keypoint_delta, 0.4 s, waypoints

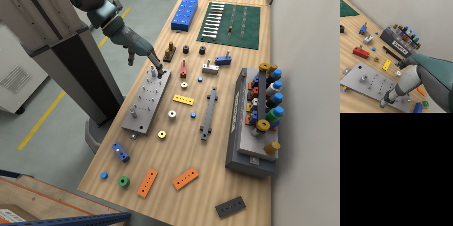R -101 385 403, 0 100 0, 90 0 -44, 96, tips 15 -12 123, 21 106 124, 4 106 125. Base. Camera 524, -4 86 50, 100 5 0

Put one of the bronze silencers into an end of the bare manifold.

R500501500i500500500 B512500508
